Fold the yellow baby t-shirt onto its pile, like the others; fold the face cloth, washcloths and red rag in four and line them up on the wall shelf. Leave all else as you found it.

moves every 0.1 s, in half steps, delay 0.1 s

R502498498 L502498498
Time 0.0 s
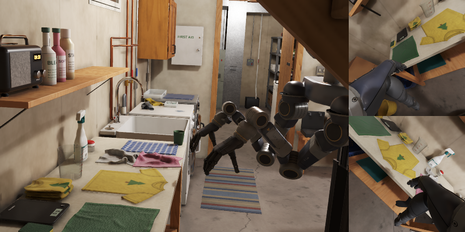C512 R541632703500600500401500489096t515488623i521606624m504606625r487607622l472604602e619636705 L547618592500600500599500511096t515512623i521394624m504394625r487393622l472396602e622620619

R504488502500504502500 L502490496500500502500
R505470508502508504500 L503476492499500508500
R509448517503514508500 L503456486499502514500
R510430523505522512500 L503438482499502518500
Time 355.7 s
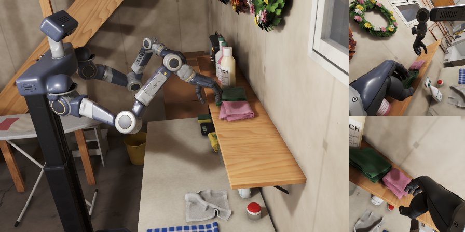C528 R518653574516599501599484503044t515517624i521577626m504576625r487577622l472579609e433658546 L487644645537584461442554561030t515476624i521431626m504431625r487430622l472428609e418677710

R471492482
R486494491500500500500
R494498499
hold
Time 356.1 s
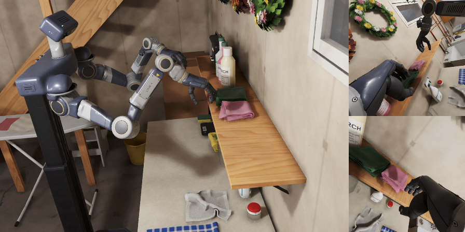C528 R512651570517599501599483502044t515517624i521577626m504576625r487577622l472579609e430661542 L487644645537584461442554561030t515476624i521431626m504431625r487430622l472428609e418677710

hold
R484510507500498500500t500504500i500495500m500496500r500496500l500497500 L496512499502496502500
R469524512500496502500t500505500i500494500m500495500r500495500l500496500e490524492 L496526499505490505500
R453538519499494504500i500494500m500495500r500495500l500496500e484536490 L498540498508486510500
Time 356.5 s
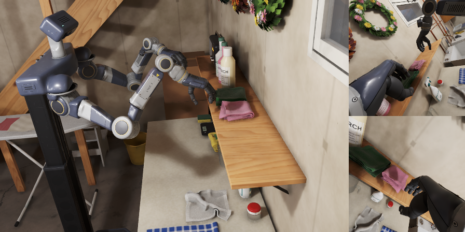C528 R511652571516599501599484503043t515518624i521576626m504576625r487576622l472578609e430662542 L487645645537585462441553561030t515476624i521431626m504431625r487430622l472428609e418678710

R442548524499492504500t500504500m500496500r500496500l500496500e479546493 L500550498510484512500
R439552528499492504500i500497500m500499500l500497500 L500556498511482515500
R439554528499492506500t501509498i500494498m500497499 L500558498511482515500
R440554530499492506500t500501500i500499500m500499500 L500558498511482515500
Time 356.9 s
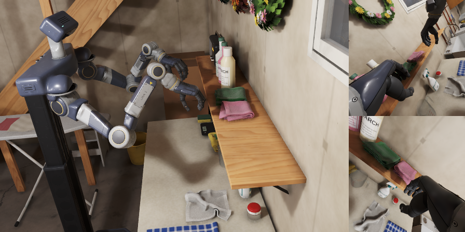C528 R500662575514599501599486508031t515523624i521570626m504570625r487571622l472573609e425672540 L487656645533590472430544557030t515476624i521431626m504431625r487430622l472428609e417680710

R442556531501492506500i500502500 L502558498511480515500
R446558533501492504500i500503501 L502556498509480514500
R451558539499494504500 L502558498507480514500
R454558541499496504500 L502558498507480516500
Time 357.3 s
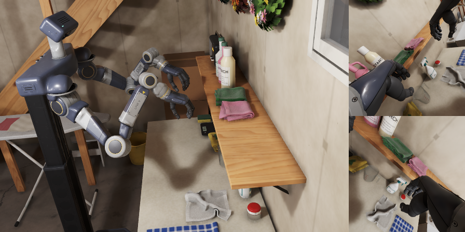C528 R489673581511599501599489513029t515525624i521569625m504569625r487570622l472572609e418683541 L488668645527595482419532550030t515476624i521431626m504431625r487430622l472428609e416683708

R454560543499494506500 L502560498507480516500
R454560543499494506500e469538512 L502560498507478516500e501504488
R456558542499496504500e467534511 L502556498507480514500
R464546533500496502500 L500546498508484512500
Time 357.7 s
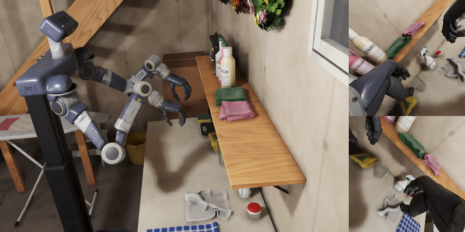C528 R478688592507600501598493518030t515525624i521569626m504569625r487570622l472572609e412693545 L489683645517598492409518536030t515476624i521431626m504431625r487430622l472428609e415686705

R473532523 L498532498504488509500
R483516511 L498516500
hold
hold
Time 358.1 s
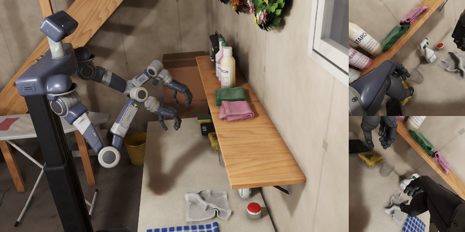C528 R473695597506600501598494520030t515525624i521569626m504569625r487570622l472572609e406698547 L489690645510599497405511528030t515476624i521431626m504431625r487430622l472428609e416686703

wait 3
L498498502
hold
hold
L496498501
hold
B500499500
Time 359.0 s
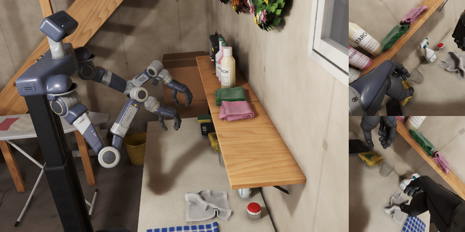C528 R473695597506600501598494520030t515525624i521569626m504569625r487570622l472572609e406698547 L489690645511599497405511528030t515476624i521431626m504431625r487430622l472428609e415686703

B501493500
B502482499
B503469499
L499498485502500500500 B504458499
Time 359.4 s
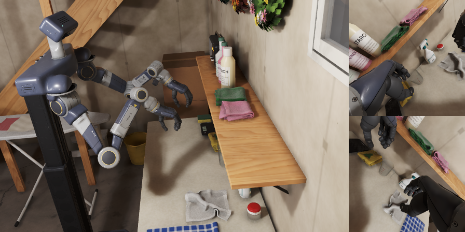C528 R473695594506600500598494520030t515525624i521569626m504569625r487570622l472572609e407698543 L489690642511599496405511528030t515476624i521431626m504431625r487430622l472428609e416687699

L500498482 B505449498
B505444497
B505444498
B505447499
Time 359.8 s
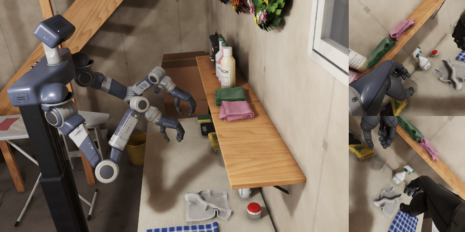C528 R476695568506600501598494519030t515525624i521569626m504569625r487570622l472572609e408698522 L493690615510599497405511529030t515476624i521431626m504431625r487430622l472428609e419686678

R496498511 B505452499
B504461498
B502472498
B501484499
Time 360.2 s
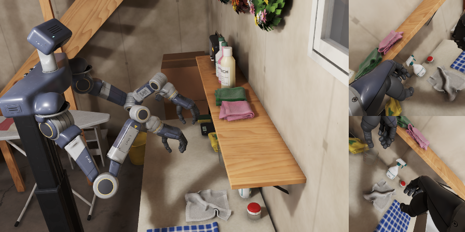C528 R478695548506600501598494519030t515525624i521569626m504569625r487570622l472572609e411698501 L495690596510599497405511529030t515476624i521431626m504431625r487430622l472428609e422686657

hold
hold
hold
hold
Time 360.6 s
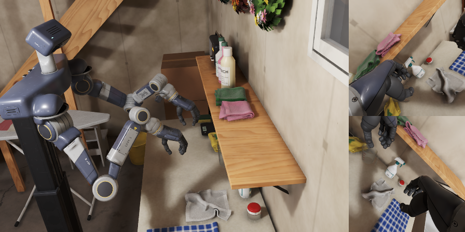C528 R478695546506600501598494519030t515525624i521569626m504569625r487570622l472572609e412698497 L495690594510599497405511529030t515476624i521431626m504431625r487430622l472428609e422687653

hold
hold
hold
hold
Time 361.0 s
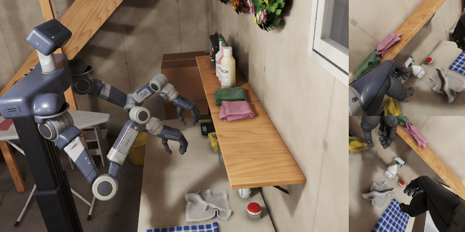C528 R478695546506600501598494518030t515525624i521569626m504569625r487570622l472572609e411698497 L495690594510599497405511529030t515476624i521431626m504431625r487430622l472428609e422686653

hold
hold
R498500502 L498500502
R498508500e502508500 L498508500e502508498
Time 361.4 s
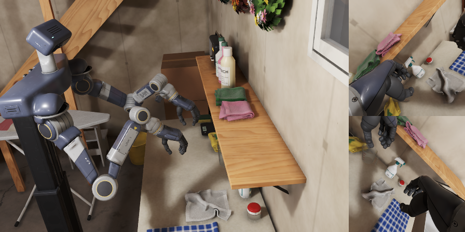C528 R478695546506600501598494519030t515525624i521569626m504569625r487570622l472572609e411698497 L495690594510599497405511529030t515476624i521431626m504431625r487430622l472428609e422686652

R498518498e502518500 L497518497e502518498
R498528500e502528500 L496528499e502528500
R498536500e502536500 L498536500e500536500
R496546501e498544500 L498546502e498544500
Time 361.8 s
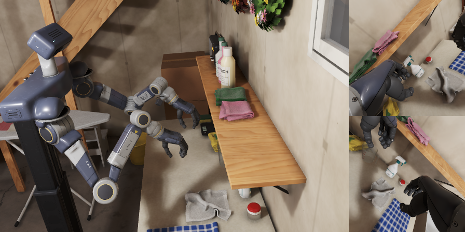C528 R478700546506600501598494518030t515525624i521569626m504569625r487570622l472572609e411702497 L495695594510599497405511529030t515476624i521431626m504431625r487430622l472428609e422690653

R498552502e494548501 L498552502e496548499
R498546502e498544502 L498546502e498544500
R496540499e502540500 L496540499e500540498
R496538499e502540500 L496538499e502540498
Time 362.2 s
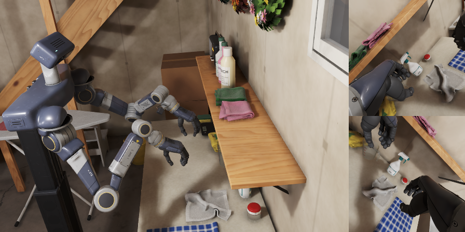C528 R478711546506600501598494519030t515525624i521569626m504569625r487570622l472572609e410712497 L495706594510599497405511529030t515476624i521431626m504431625r487430622l472428609e422700653

R498540500e502540500 L496540499e500542498
R498540500e500540500 L498542500e500540498
R498538500e502538500 L498538500e502538500
R498536500e504538501 L498536502e502538500
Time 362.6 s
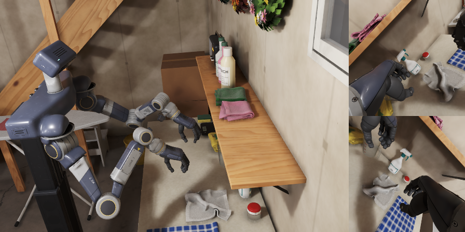C528 R478719546506600501598494519030t515525624i521569626m504569625r487570622l472572609e410721497 L495714594510599497405511529030t515476624i521431626m504431625r487430622l472428609e422709652

R498538502e502540500 L498538502e502540500
R496542501e500540500 L498540500e500542498
R496540499e502540500 L498538500e502540498
R498538500e504540501 L496538499e502540500
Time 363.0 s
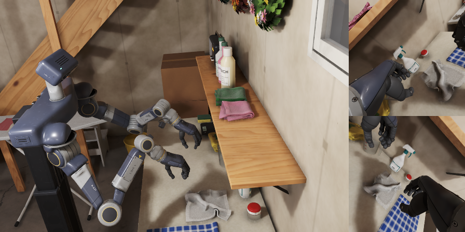C528 R478729546506600501598494519030t515525624i521569626m504569625r487570622l472572609e410730497 L495724594510599497405511529030t515476624i521431626m504431625r487430622l472428609e422718652

R498540500e502540500 L498542502e500542500
R498540502e500540500 L498542502e500540500
R498538502e502538500 L498538500e502538500
R498538500e502538500 L496536499e502538498
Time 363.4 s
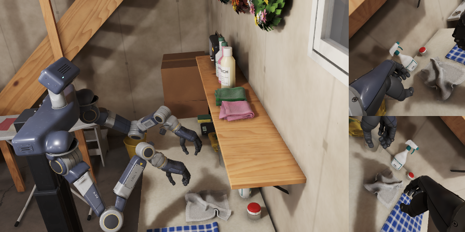C528 R478738546506600501598494519030t515525624i521569626m504569625r487570622l472572609e410739497 L495733594510599497405511529030t515476624i521431626m504431625r487430622l472428609e422727652

R498538500e502538500 L498538500e502540498
R498538500e502540500 L498538500e502540500
R498536500e504538499 L498536500e504538501
R498530500e509534498 L498530502e506536499
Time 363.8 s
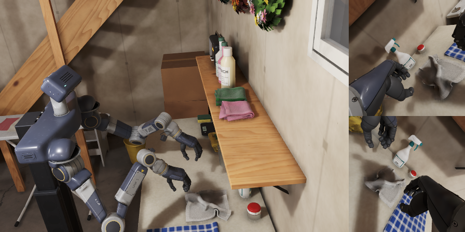C528 R478747546506600501598494518030t515525624i521569626m504569625r487570622l472572609e410747497 L495742594510599497405511529030t515476624i521431626m504431625r487430622l472428609e422736652

R498520502e509526498 L498520502e506526499
R498510502 L498510500
hold
L496500501
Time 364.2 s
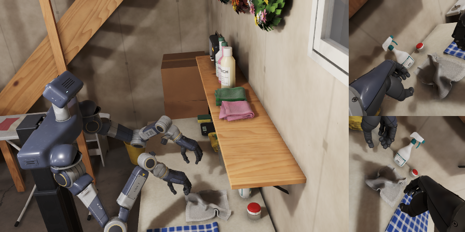C528 R478750546506600501598494519030t515525624i521569626m504569625r487570622l472572609e411753497 L495745594510599497405511529030t515476624i521431626m504431625r487430622l472428609e423742652

L496500501
hold
hold
R500504502 L504504499
R502510502 L511512496500498500500
